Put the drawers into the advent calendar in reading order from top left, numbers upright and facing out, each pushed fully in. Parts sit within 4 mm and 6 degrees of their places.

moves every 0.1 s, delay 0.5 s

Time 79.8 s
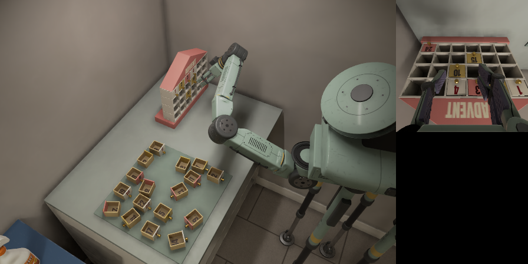C550 R506757553446579530451500413064e520734452

R487511445500500500500e503516444
R488512445e507517445
R488512444
R488512445
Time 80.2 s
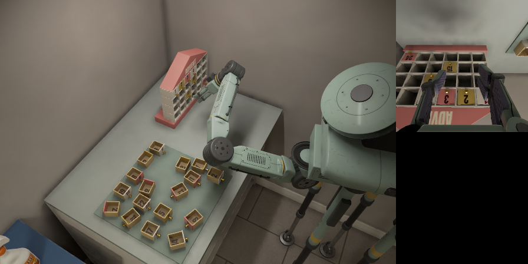C550 R500763527447579531450500413064e514740423

R488511447
R488511446499501499500e521523451
R488511446e525523452
R487511444499500500500e528524455
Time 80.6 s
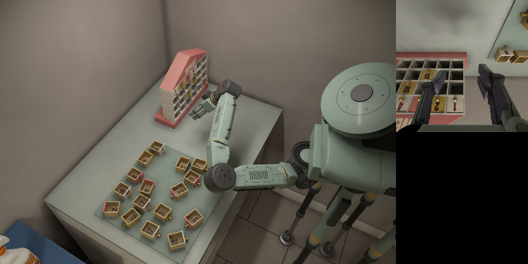C550 R495767504447578531450500413064e517748399

R488511447e530523459
R488511447e532524462
R488511446e533528466
R487511446500500500500e536526468
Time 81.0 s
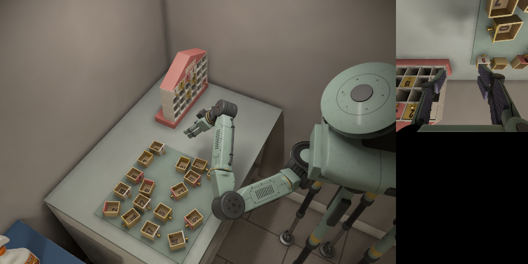C550 R490771484447579532449500414064e522756383

R487512445
R488510447499501500500
R488511446
R488512446e532519484
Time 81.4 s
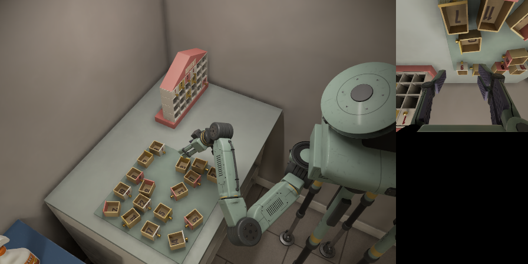C550 R484776458447579532449500414064e539770361

R488512446e530516487
R488511446e527515490
R488510446500500500500e525515492
R489510449e521512494
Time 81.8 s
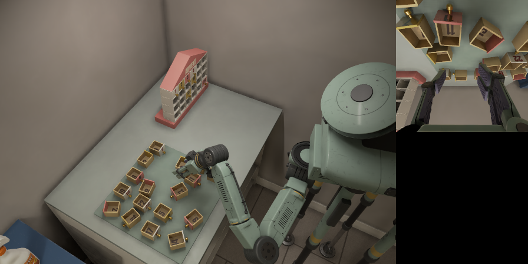C550 R479781435447579532448500415064e553781351

R490509455e516509496
R492508464e510505498
R495505480
R498502493
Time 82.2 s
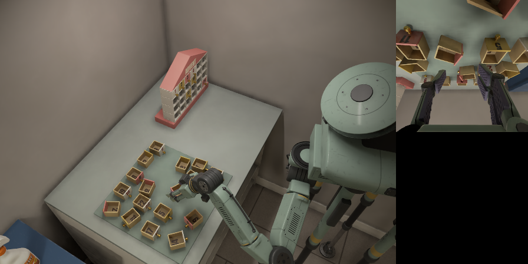C550 R474786415448579532447500415064e563786347

hold
hold
R498514501
R496528502
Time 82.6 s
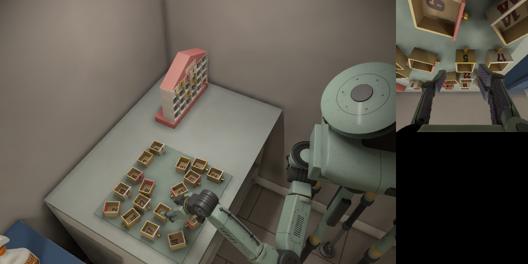C550 R470789397448579533447500415064e570791345

R495534502
R496530501e505517504
R498518501e504508501
hold
hold
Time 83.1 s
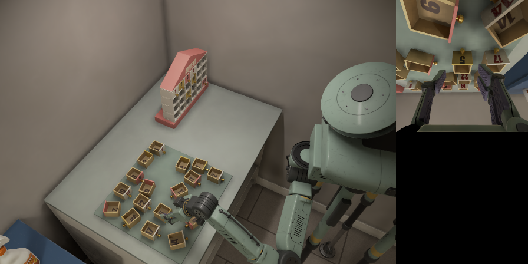C550 R470791397448579532448500415064e571792345

hold
R500500500500501500476
hold
hold
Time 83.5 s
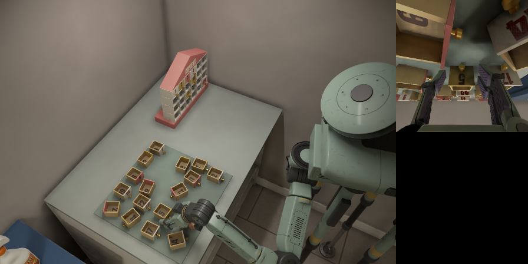C550 R468803397448579532447500415064e573799347

hold
hold
hold
hold
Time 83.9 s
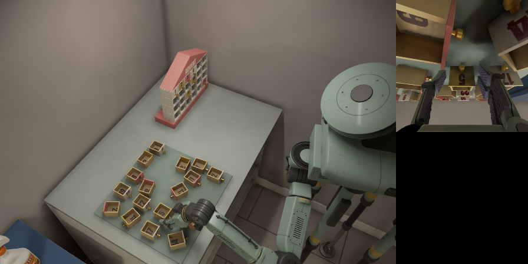C550 R468803397448579533447500415061e573799347

hold
R500498500
R500485500
R500471502
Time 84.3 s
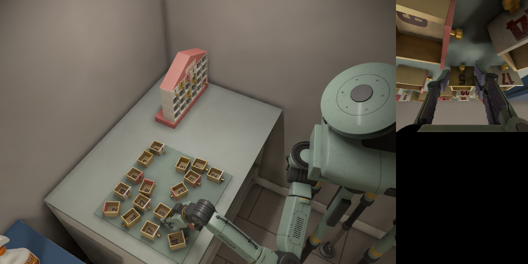C550 R468803397448579533447500415049e573799347

R504461511
R508458524e485470498
R511467539500499500500e484473500
R514480548e483482503
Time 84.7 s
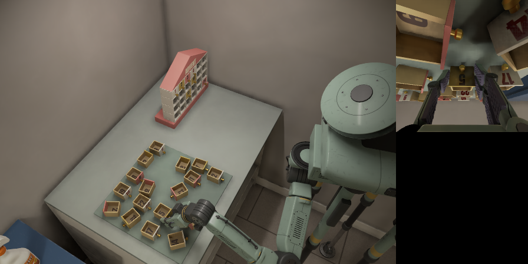C550 R468802397448579533447500415049e572798347

R516488554e480487506
R516489554e476485509
R516490554e474483511
R517490554e472480514
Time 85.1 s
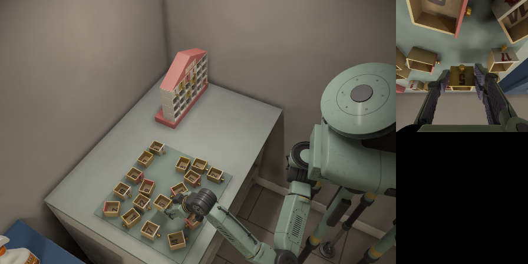C550 R470786404448579532447500415049e566787346

R517490554500500500500e470478516
R517490555e467478520
R516490554501499500500e466476524
R516490555e466473528
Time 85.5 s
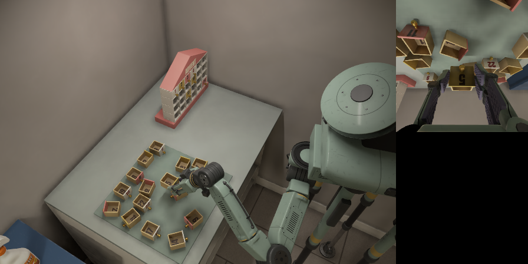C550 R476781424447579532448499415049e559782348

R516491553e468472531
R516490553
R516490553
R517490554e471472545
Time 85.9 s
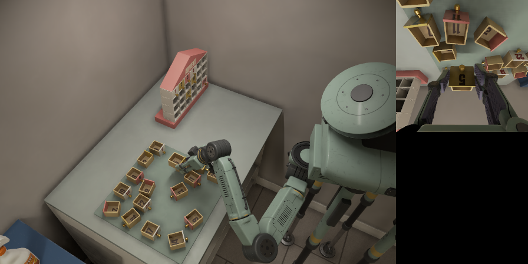C550 R483777446447579531448499414049e546773355

R517490555500500500500e474470547
R516489552e478473549
R516489554e481475552
R516490554501500500500e485477553
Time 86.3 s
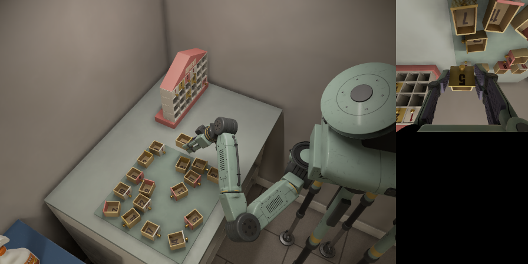C550 R491772472447579531449500414049e529758373

R517490554e490476555
R517489554
R516489553501499500500
R516490553
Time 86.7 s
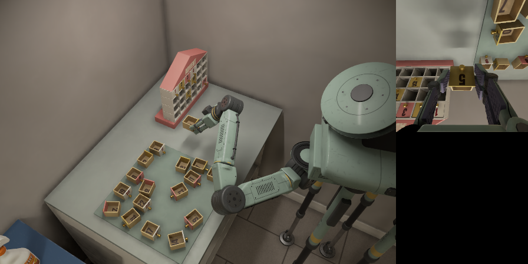C550 R498768495447579530450499414049e519746394

R516490554e504484555
R517490554500500501500e509484555
R517489554e511490556
R516490553e509504557
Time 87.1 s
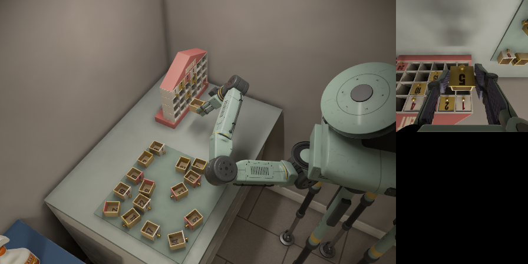C550 R506763518447579530450500413049e516737418

R513490554e512506557
R508493553e517502552
R500494544501500501500
R493496533
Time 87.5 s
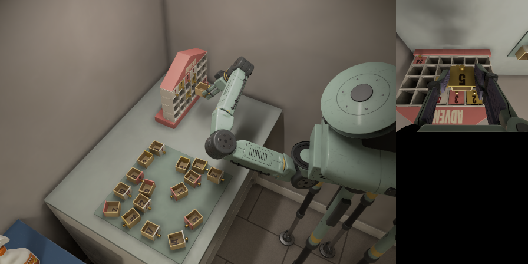C550 R513759541447579529451499413049e519731443

R493498519
hold
hold
R498500499
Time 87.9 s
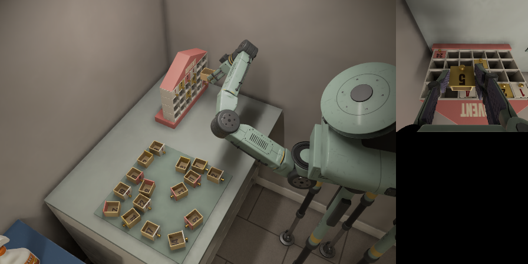C550 R518756561447580529451499413049e524733461

R498501500
R493500503
R488500506
R483501509
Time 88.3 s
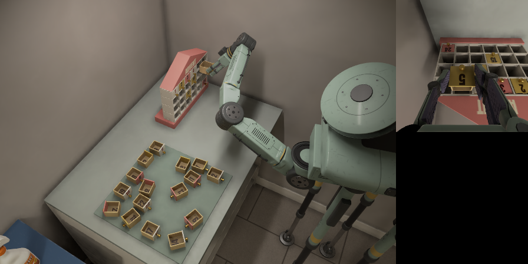C550 R516755571446579530451500413049e528733469

R482501510
R481501510e503501506
R482501509e503500506
R490501505
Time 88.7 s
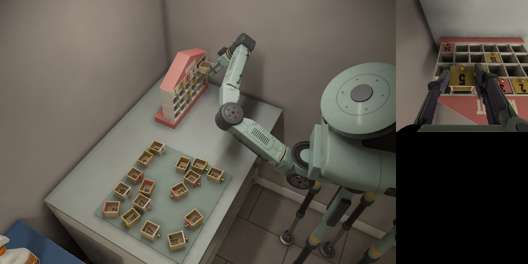C550 R515755571446579530451500413049e527733469

R496500502
hold
hold
R500500500500500500510
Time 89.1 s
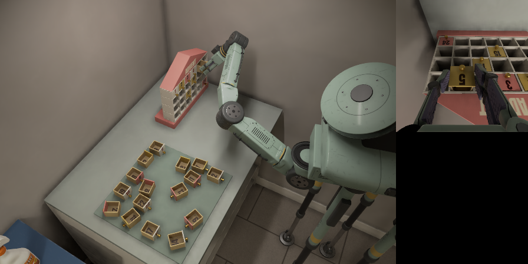C550 R506755575447579530451500413049e529735472

R500500500500500500509
hold
hold
R503500498
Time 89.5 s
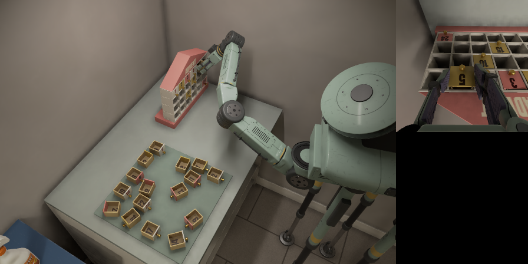C550 R505755576446579530451500413049e529735473

R513500492
R523500488
R522499498
R513499510
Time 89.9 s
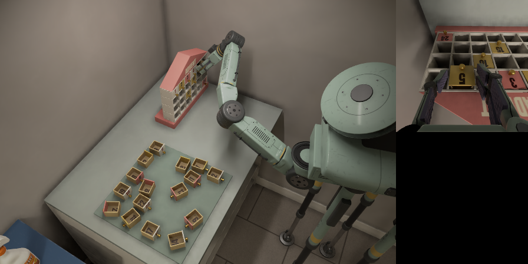C550 R505755576446579530451500413058e529735473

R497500516
R485501514e507500511
R481500511
R484499509
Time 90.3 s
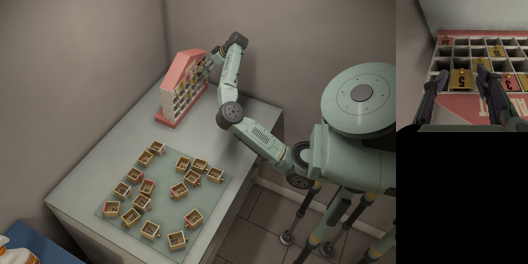C550 R510755574446579530451500413058e528735470

R491500505
hold
hold
hold
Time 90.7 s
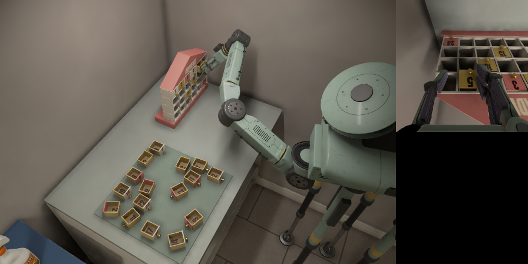C550 R509755579447579530451500413058e531735476

R510501492500501500506
R520502482500502500500
R520503467500506500500e479499463
R513506454500510499500e472501448
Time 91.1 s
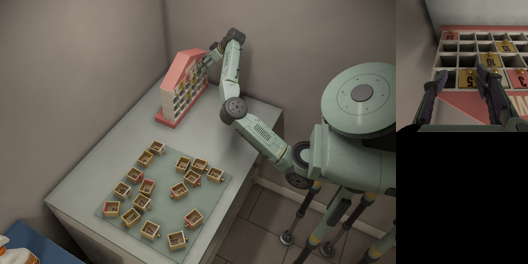C550 R506755581447579530451500413058e532735477

R502509448499513499500e471507439
R495510446499515499500e473513435
R491510445499516499500e477518434
R491510446499516499500e483521436
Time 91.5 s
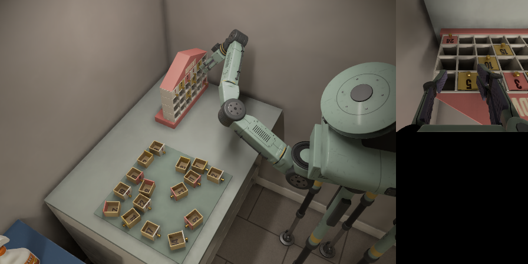C550 R510755577447579531450500413062e530735474

R491511446499516499500e488525437
R491510447499516498500e493528439
R490510445498516499500e497531440
R491510446498516499500e502531443
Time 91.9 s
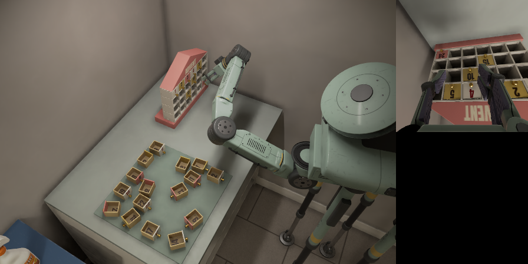C550 R512759557453579540435500424064e518738449

R491510446499516499500e507532445
R490510445499516499500e511533448
R491510445499516499500
R491510446498516499500
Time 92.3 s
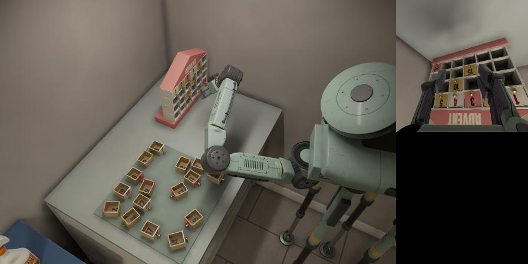C550 R507763531466580550418500443064e512751416

R491510446498516500500
R491510446499516500500e520529465
R491510446499516499500e520525470
R491510445499516499500e520522474
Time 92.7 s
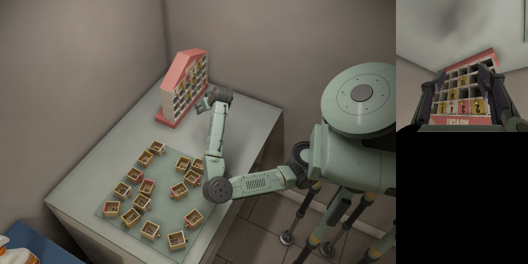C550 R503767509478580556407500463064e516766394

R491511446498516500500e518520479
R491510446498516500500e517514481
R491510446499516500500e521500475
R491510446499516500500e526485468
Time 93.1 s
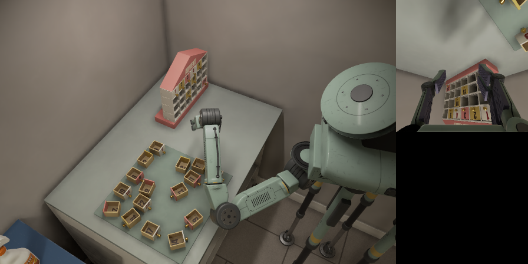C550 R500771486491581558401500486064e524778380

R491510445498516500500e527475468
R491510445498516500500e526471472
R491509445499516500500e524469477
R491509445499516500500
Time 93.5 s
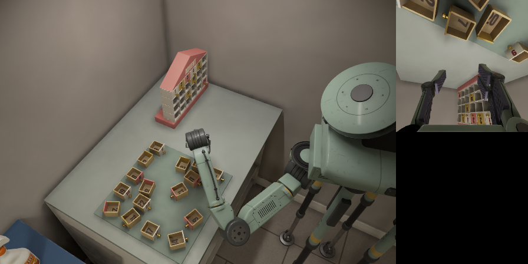C550 R496775466504582558400500506064e530785373

R491510446499516500500
R490511446499516501500
R490510445498516501500
R491510446498516501500
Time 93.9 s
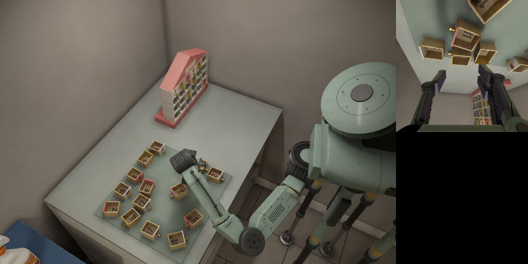C550 R492780440518582554405500532064e543773358

R491510446498516501500e518415495
R491509448499515501500e513422502
R492507448498513501500e502451509
R493505460499511501500e495478510
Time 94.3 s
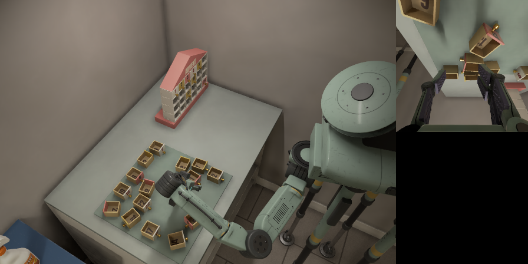C550 R488784420529582549414500551064e544774357

R496505482e496491506
R498501494
hold
hold
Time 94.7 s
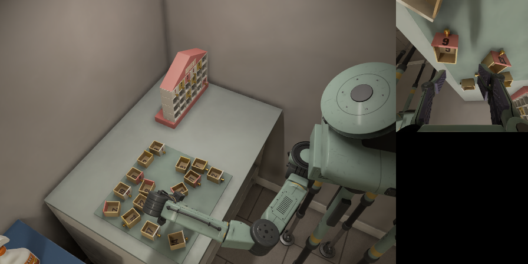C550 R484788395539583540429500571064e548749357

hold
hold
R501514502
R502529503
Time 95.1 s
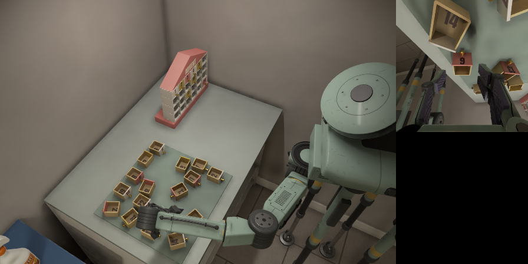C550 R482789387542583536434500575064e546747359

R503535503e504515493
R503530503e505512494
R502518502e502507497
hold
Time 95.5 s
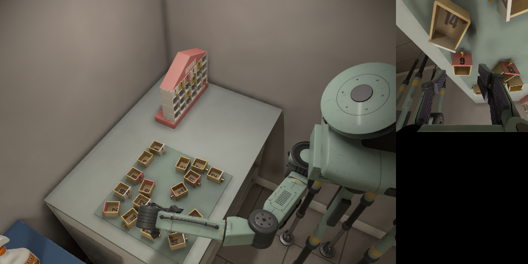C550 R482789387542583536434500576064e546747359

R500500500
hold
R500500500500500500476
hold
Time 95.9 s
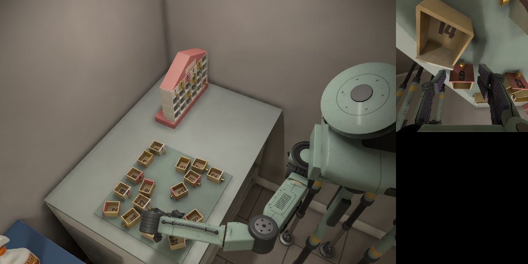C550 R483802389542583536434500575064e548753356

hold
hold
hold
hold
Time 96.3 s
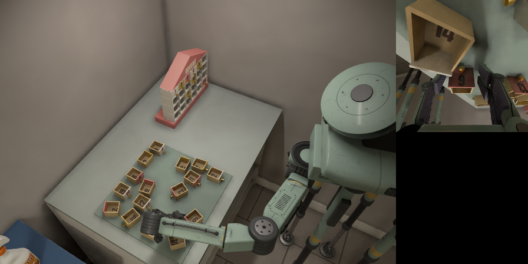C550 R484803389542583536434500576064e548753356

hold
hold
R500498500
R500486500
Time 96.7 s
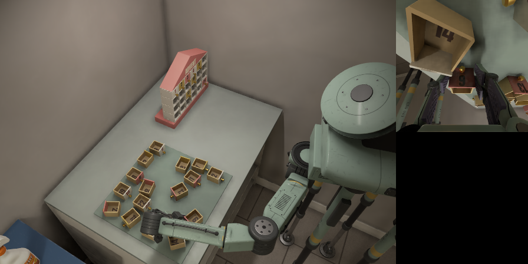C550 R483803389542583536434500576049e548753356

R501471502500499500500
R503460511500497500500e504479503
R505458523500493500500e508476502
R508467538500489500500e512479499
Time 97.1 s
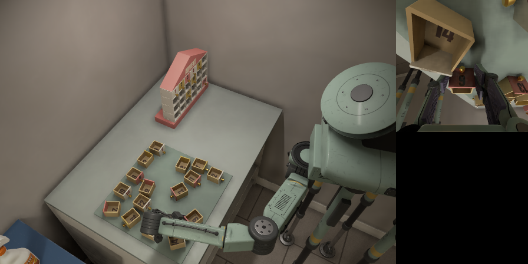C550 R483803389542583536434500576049e548753356

R511480548500486500500e513483497
R512488553501485499500e513489496
R512491554501484500500e510500494
R512491555501484500500e506509493
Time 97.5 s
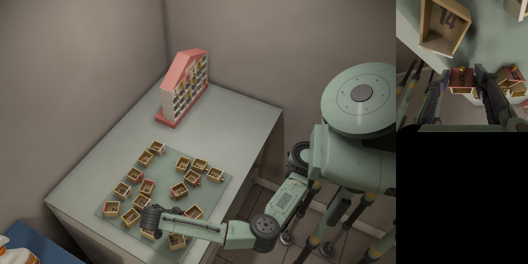C550 R484793390541584537433500574049e548748356

R512491555501484500500e502512494
R512491555501484500500e498514496
R512491555501484500500e498504500
R512491555501484500500e495500503
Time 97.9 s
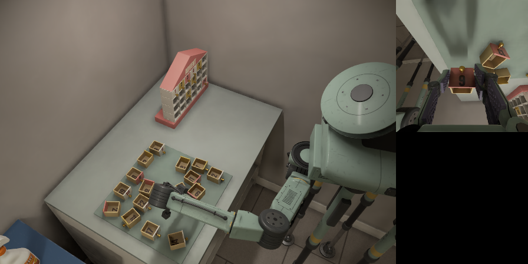C550 R489783412532584544419501558049e555741355

R511491554501484500500e493498505
R511491555502484500500
R511491554501484500500e488492511
R512491555501484500500e482496514
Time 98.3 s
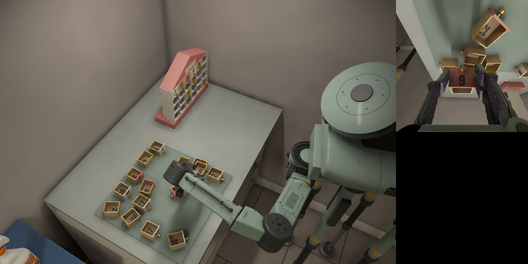C550 R494779435521584550408500538049e554744354

R512491554501484501500e480495517
R512491556501484500500e477492522
R512490556501484500500e474490528
R511491554501484500500e471493532
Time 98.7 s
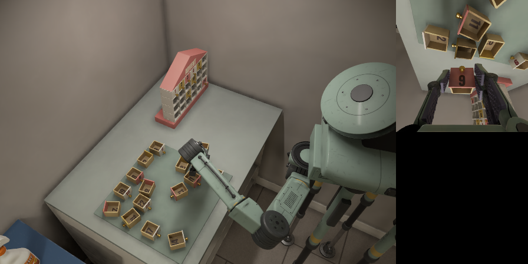C550 R499775458509584553401500516049e550741358

R512490555501484501500e468495539
R512491555501484501500e466498545
R512491555501484501500e466500552
R512490554501484500500e468501558
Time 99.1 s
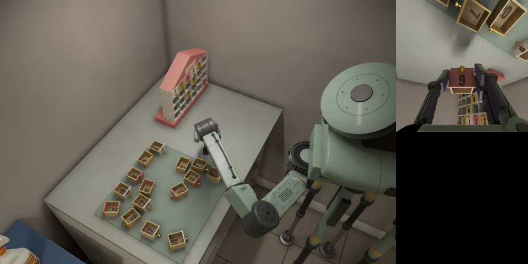C550 R505771480497584554400501493049e541737368

R512491554501484500500e471502564
R512491553500484501500e475504568
R512491553500484501500e479508572
R512491554501484500500e488503574
